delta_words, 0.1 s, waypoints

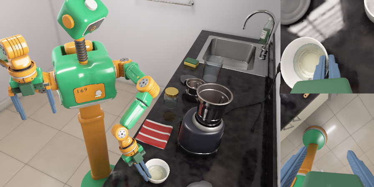R -321 487 524, 0 100 0, -94 0 -34, 80. L 31 811 499, 46 85 -27, -76 21 -62, 4. Camera 855, 0 62 79, 100 0 0

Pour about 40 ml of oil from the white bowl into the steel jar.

R away 1 tipaway 0 L left 1 up 1 tipaway 0 close 4
